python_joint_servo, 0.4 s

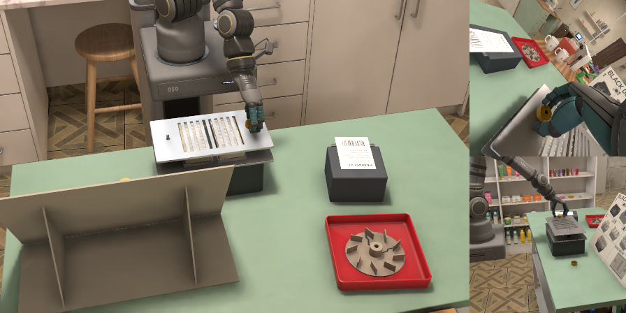R joints -29 7 -14 124 -25 15 36, 476 98 921, -1 0 -100, 100 2 -1, 35, tips 13 16 104, 20 63 106, 5 63 105. Torso joints 512. Base. Camera 1567 -180 1748, -75 16 -64, 22 98 0
arm.servo_j([-0.500, 0.131, -0.251, 2.162, -0.443, 0.259, 0.634])
arm.gripper.move(0.035)
arm.move_thumb(0.013, 0.016, 0.104)
arm.move_index(0.020, 0.063, 0.106)
arm.move_middle(0.005, 0.063, 0.105)
torso.move(0.512)
base.move(0.000, 0.000, 0.000)

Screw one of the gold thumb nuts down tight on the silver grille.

arm.servo_j([0.352, 0.177, 0.489, 2.122, 0.470, 0.291, -0.779])
arm.move_thumb(0.013, 0.015, 0.104)
